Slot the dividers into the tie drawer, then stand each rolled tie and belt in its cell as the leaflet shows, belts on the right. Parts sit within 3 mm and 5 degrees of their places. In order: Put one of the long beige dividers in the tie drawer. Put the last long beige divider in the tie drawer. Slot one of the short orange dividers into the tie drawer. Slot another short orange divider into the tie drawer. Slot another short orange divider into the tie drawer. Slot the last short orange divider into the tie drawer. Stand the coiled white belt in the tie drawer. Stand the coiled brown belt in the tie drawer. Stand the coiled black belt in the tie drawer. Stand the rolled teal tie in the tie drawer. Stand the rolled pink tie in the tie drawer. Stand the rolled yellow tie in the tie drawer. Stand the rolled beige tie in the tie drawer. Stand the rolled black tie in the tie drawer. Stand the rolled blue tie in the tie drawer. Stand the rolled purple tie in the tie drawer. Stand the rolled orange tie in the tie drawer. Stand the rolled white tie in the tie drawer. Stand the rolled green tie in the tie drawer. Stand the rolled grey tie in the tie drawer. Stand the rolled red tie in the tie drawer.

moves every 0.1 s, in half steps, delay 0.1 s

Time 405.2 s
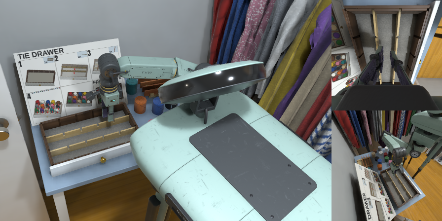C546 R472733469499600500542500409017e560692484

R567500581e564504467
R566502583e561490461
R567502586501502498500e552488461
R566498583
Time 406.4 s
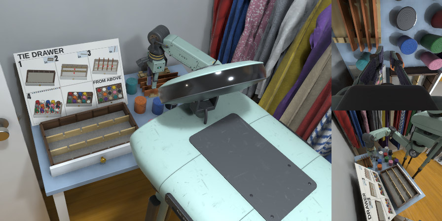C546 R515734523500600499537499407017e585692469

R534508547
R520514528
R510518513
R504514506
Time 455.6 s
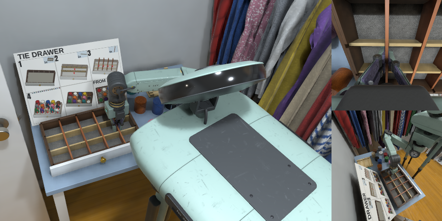C546 R478755470500600500410500456005e567693481

hold
hold
hold
hold
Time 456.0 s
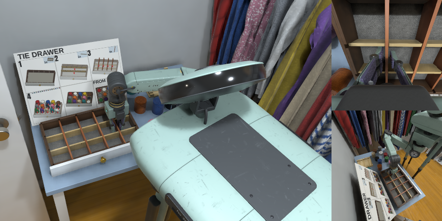C546 R478756470500600500410500456017e567694481

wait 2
R500488500
R500476500
R500456500
R500438500
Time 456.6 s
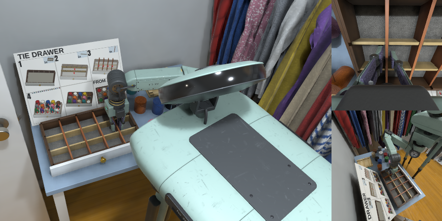C546 R478752470500600500410500456017e567692481

R500428500
R500432500
R500448500
R500468500
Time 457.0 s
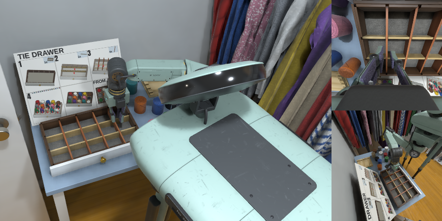C546 R478737470500600500410500456017e567686479

R500488500
hold
hold
B499500500
B490500500
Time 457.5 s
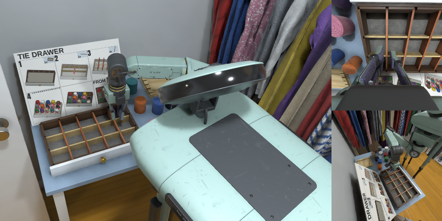C546 R478735470500600500410500456017e567684478

B475500500
B460500500
B451500500
B450500500
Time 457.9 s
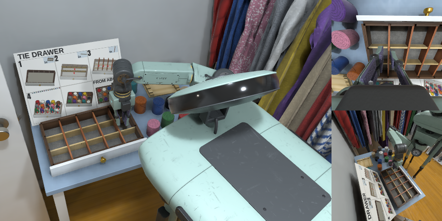C546 R485735461501600500410500456017e572684471

B458500500
B473500500
B489500500
hold
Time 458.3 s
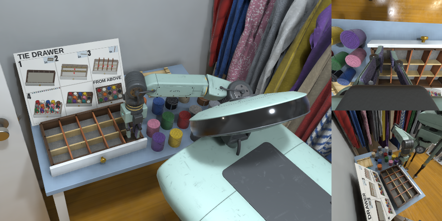C546 R495735447500600500410500456017e584684456

hold
hold
hold
hold
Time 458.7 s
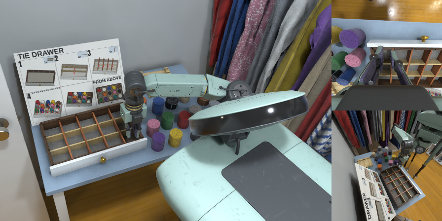C546 R494735448500600500410500456017e583684456

R501500503500500500540
R511500509500496500540
R525500522500490500540
R548500540500484500540
R569500558500476500535
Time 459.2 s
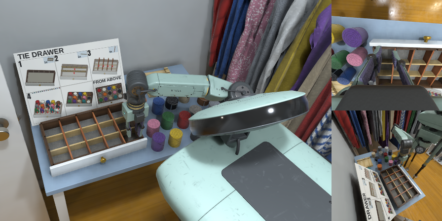C546 R497735450500600500412500453030e586686456

R581502570500472500500e568530464
R582502572500470500500e564510453
R586500574501470498500e559500449
R587500575501470498500e552498451
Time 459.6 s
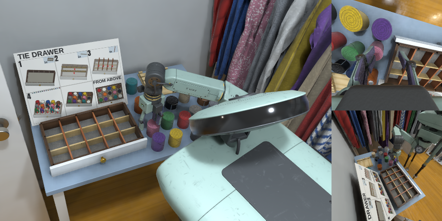C546 R513735464500600500422500437065e600692448

R584500573501470498500e542490453
R586502574501468498500e533490460
R584500573503468499500e528506471
R584500573502470501500e522502475
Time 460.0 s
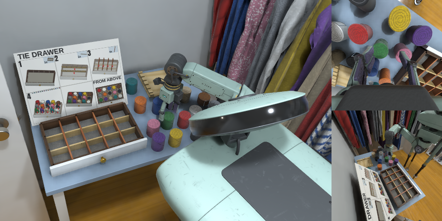C546 R531735480500600499439500421065e609691438

R586502574500470500500e514492478
R584502573501470498500e510500487
R571506563503474499500
R559510554503478499500
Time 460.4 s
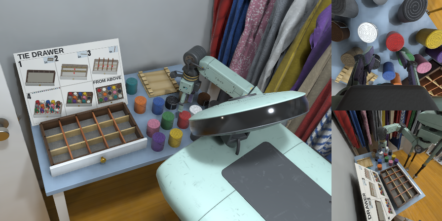C546 R550735496500600499458499409065e613692434

R540514535503486499500
R522518520501492498500
R509512510501496498500
R501504503
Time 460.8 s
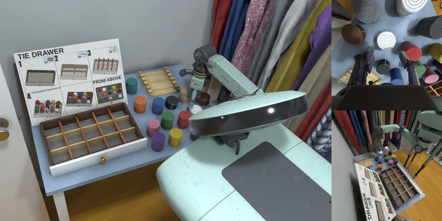C546 R560739505500600500469500405065e614696435

hold
hold
hold
hold
R500508500
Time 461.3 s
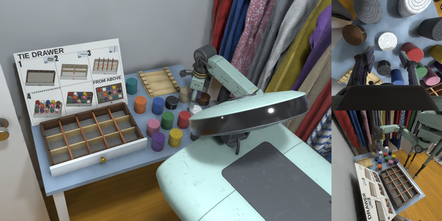C546 R560739505500600500469500405065e614696435

R498520499
R498534499
R500542500
R500536500
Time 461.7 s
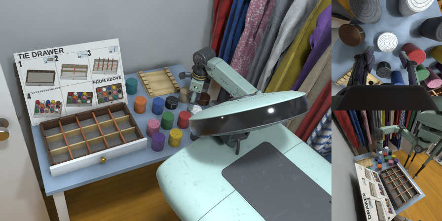C546 R559743505500600500470500405065e614698435

R499524497
R500512500
hold
R500500500
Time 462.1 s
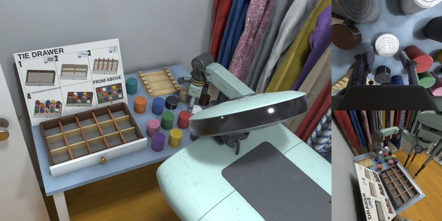C546 R559749504500600500470500405065e615701435

R500500500500500500482
R500500500
hold
hold
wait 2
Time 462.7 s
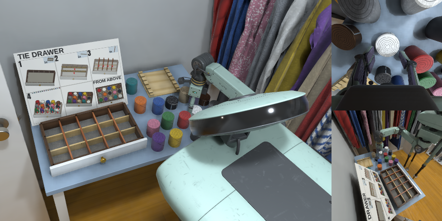C546 R559749504500600500469500405061e615701435

hold
hold
hold
hold
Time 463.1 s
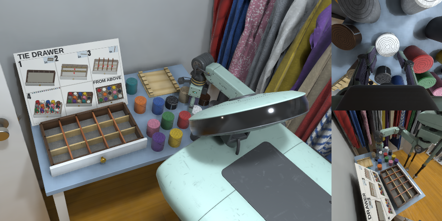C546 R559749504500600500470500405055e615701435

R500486500
R500468500
R500440500
R497418497
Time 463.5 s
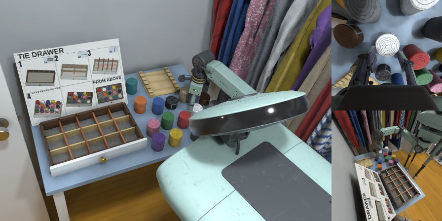C546 R559744505500600500469500405055e615699435

R478414486
R455424472500498500500
R431454457
R417480449498498499500
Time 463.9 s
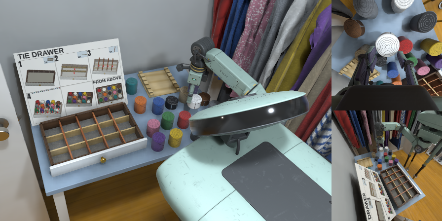C546 R553728500500600501470501405055e612690435

R411496444498496499500
R407498442
R407500442499498502500
R407500442499498502500
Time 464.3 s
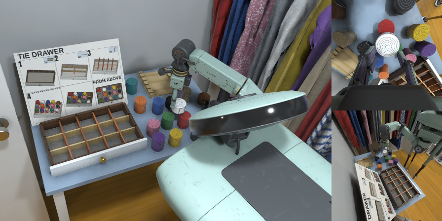C546 R533726488501600500472501404055e607686438

R411500444499496502500
R407500442
R407500442500498500500
R407500442500496500500
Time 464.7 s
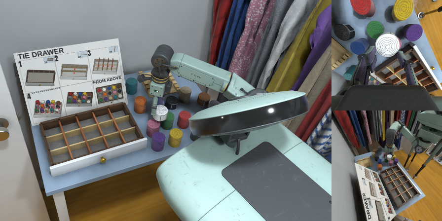C546 R514726476501600500474501403055e599682444

R407502442e438504547
R411506444499498502500e435512550
R423518451499498502500
R442526464
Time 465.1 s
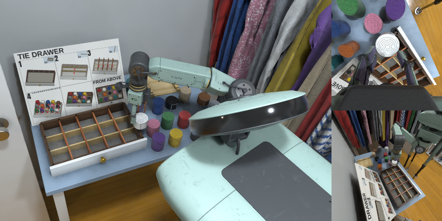C546 R495728464501600501476501403055e585680453

R464530478499498502500
R484528491e488524517
R497516497e496528514
R500506500e498512506
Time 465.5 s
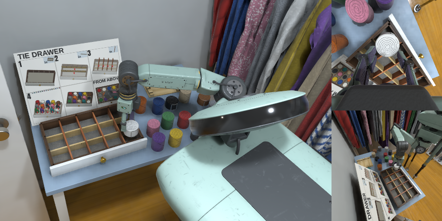C546 R488734460500600500477500403055e578682458

hold
hold
hold
hold
R502512501
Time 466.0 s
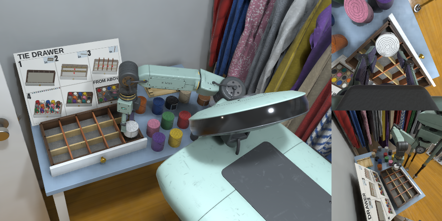C546 R488734460500600500477500403055e578683459

R502530501
R502550501
R500558500
R500548500
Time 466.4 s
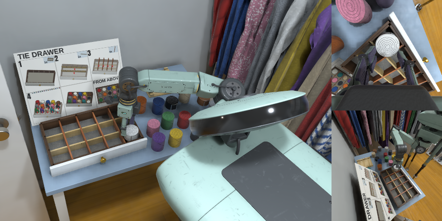C546 R488744460500600500477500403055e578687460

R501528498
R501512498
hold
hold
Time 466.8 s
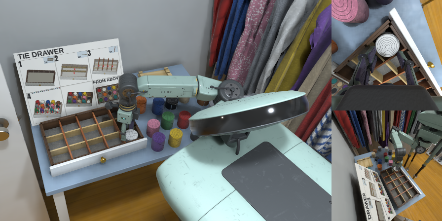C546 R488747460500600500477500403055e579689460

hold
hold
R500500500500500500514
R500500500500500500506
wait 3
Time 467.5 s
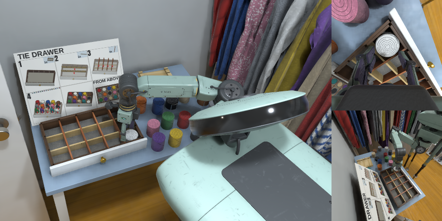C546 R488747460500600500477500403061e579689460

hold
R500486500
R501470503
R515452511500492500500
R532442522500482500504
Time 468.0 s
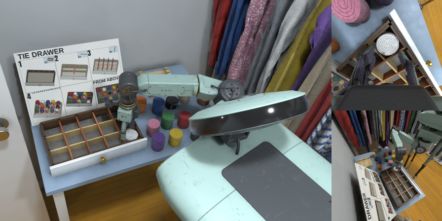C546 R489743460500600500478500403061e580687459

R552456536500472500500
R563480545500466500500
R570496550499464497500
R572500551501464498500
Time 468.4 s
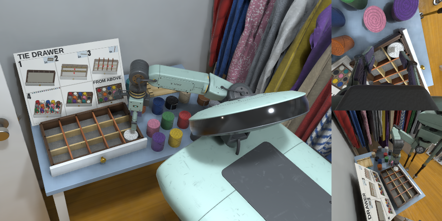C546 R498735467499600500496500400065e587689456

R573502549500462500500e551510468
R571500548500462500500e546500465
R570500550501464498500e540498467
R570502550501462498500e537492466
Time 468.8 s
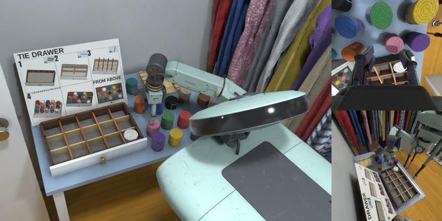C546 R514735477499600500523500403065e598693450

R570500550501462498500e533498469
R573498549501462498500e528508475
R571500548500464500500e525498474
R570500550500464500500e522492475
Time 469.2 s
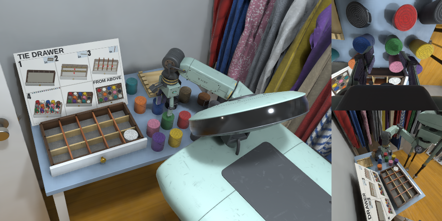C546 R529735488500600500549500413065e605693444

R570500550503462499500e519504482
R570502550503462499500e517512486
R571502548501462498500e512494483
R571498548501462498500e506486487
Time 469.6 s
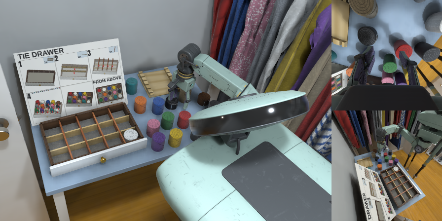C546 R546736500499600500574501432065e610693438

R571498548501464498500e505500493
R570500550500464500500e504512500
R570502550500462500500
R568502549503462499500
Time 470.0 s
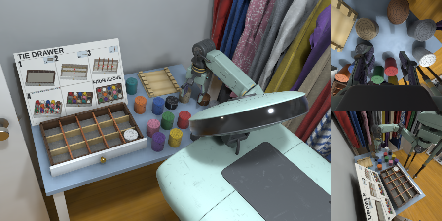C546 R560735509499600500588500452065e611694438

R560506543503466499500
R550510535501474498500
R534514523501482498500
R518516514501490498500
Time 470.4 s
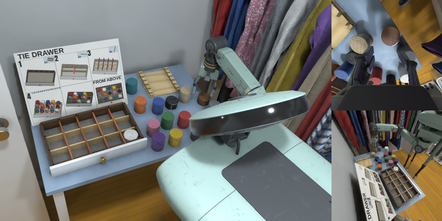C546 R574737519499600500597501476065e610697439

R508512506
hold
R500500500
hold
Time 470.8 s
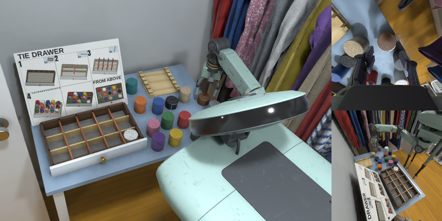C546 R575739520500600500598500479065e611698440

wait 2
R500508500500498500500
R500520500
R500534500
R499544502
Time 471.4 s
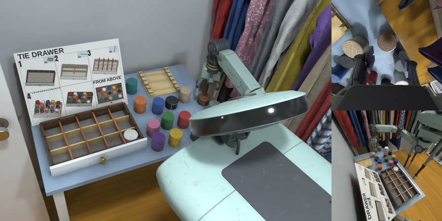C546 R575741520500600500598500480065e611699440

R499538502
R500524500
R501512498
hold
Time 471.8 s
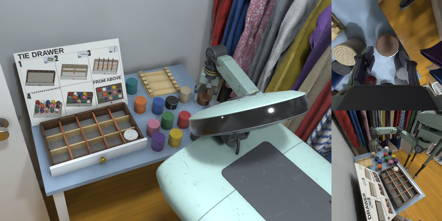C546 R575748521500600500598500480065e612702440

R500500500
R500500500500500500482
hold
hold
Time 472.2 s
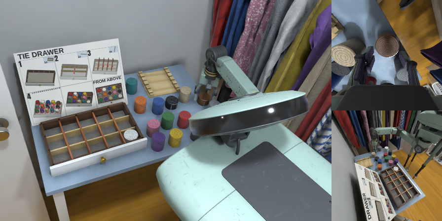C546 R575749521500600500598500480064e612703439

hold
hold
hold
hold
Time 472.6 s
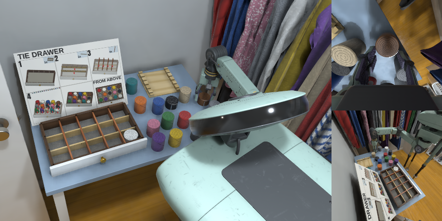C546 R575749521500600500598500480055e612703439

hold
R500484500
R500464500
R500434500
R494412499
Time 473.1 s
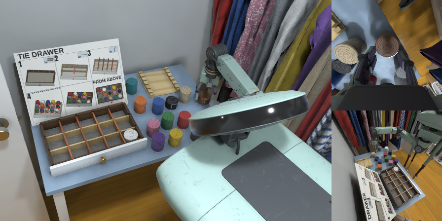C546 R575745521500600500598500480055e612701439

R465412489e477430497
R436430477e477434497
R411458468e480458502
R400486463
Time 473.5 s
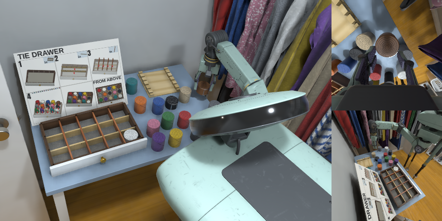C546 R568728518500600500598500480055e607689439

R395498461
R389498461
R392500462
R395502461e468500530
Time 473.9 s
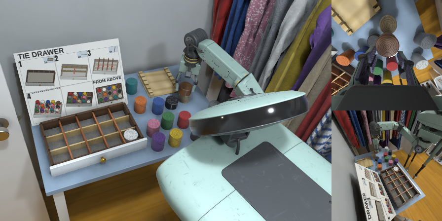C546 R546726510501600500598499480055e602685443

R393500460e464504532
R390498461e455496533
R392500462e450486531
R395500461
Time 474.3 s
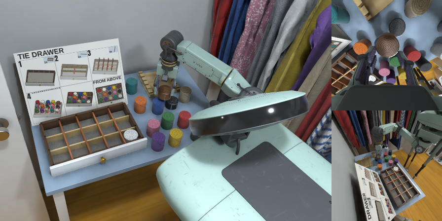C546 R522726501500600500598500480055e594684450

R391498459
R391500459
R392502462
R394504463
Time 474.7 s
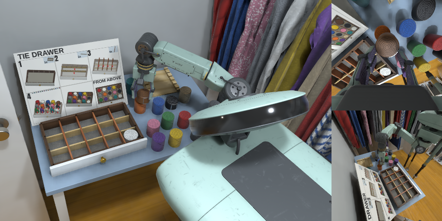C546 R499726493501600500598499480055e580681456

R410514467
R427524473
R453532482
R477532492
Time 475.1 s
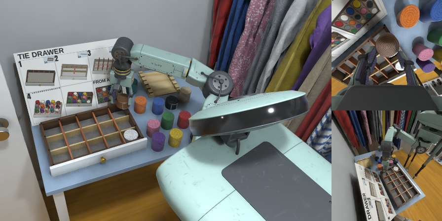C546 R480730486501600500598499480055e565680462

R494520498
hold
hold
hold
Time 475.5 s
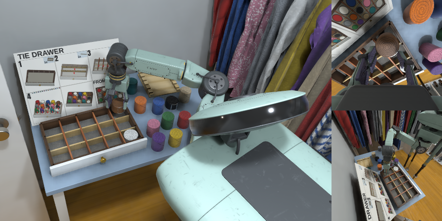C546 R477734485500600500598500480055e564682463

R501512503
R500530504
R501550503
R500560500
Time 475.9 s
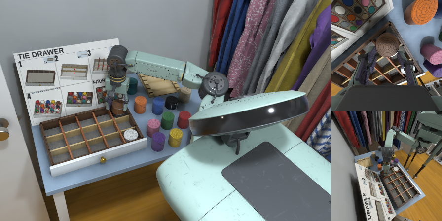C546 R477738485500600500598500480055e564684464

R500546500
R500528500
R500512500e503500499
Re503494497
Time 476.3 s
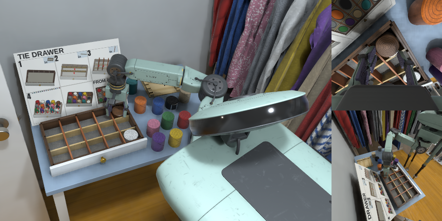C546 R477747485500600500598500480055e565688465

hold
hold
R500500500500500500514
R500500500500500500505
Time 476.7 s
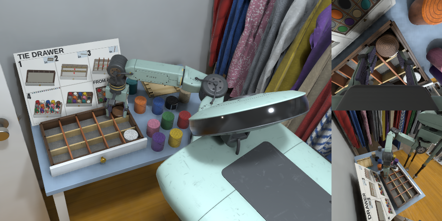C546 R477747485500600500598500480055e565688465

hold
hold
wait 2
R500486500
R506468502
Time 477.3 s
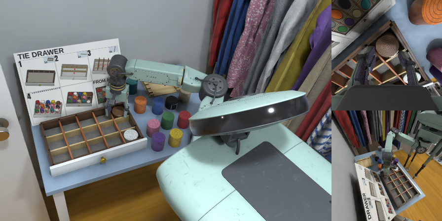C546 R477747485500600500598500480060e565688465

R524450510500504500500
R547442522500508500508
R574458536500510500500
R593482542500512500500
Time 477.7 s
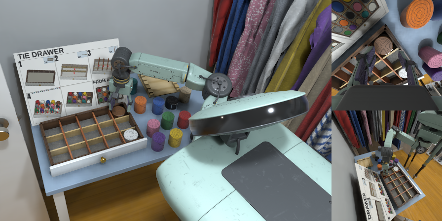C546 R482738488500600500597500477061e569684462

R603496549500514500500
R603500549500514500500
R599500547501514498500
R600500545501514498500
